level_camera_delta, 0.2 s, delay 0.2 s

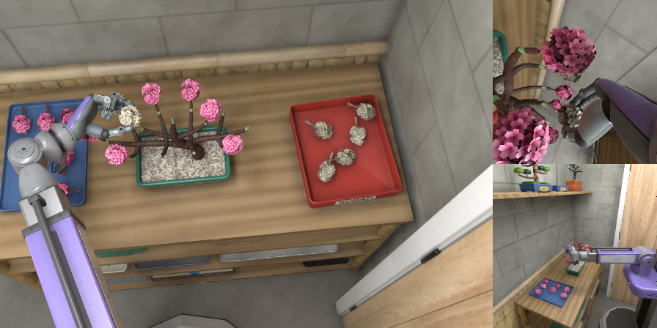R -269 1014 550, 98 19 9, -9 1 100, 39, tips 15 18 122, 24 72 123, 6 72 123, -9 31 75, -17 31 66. Base. Camera 2053, 0 92 39, 100 0 0

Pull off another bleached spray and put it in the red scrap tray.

R499494500500500500485t505541483i498476494m499477491r500498494l501499493 B500500500
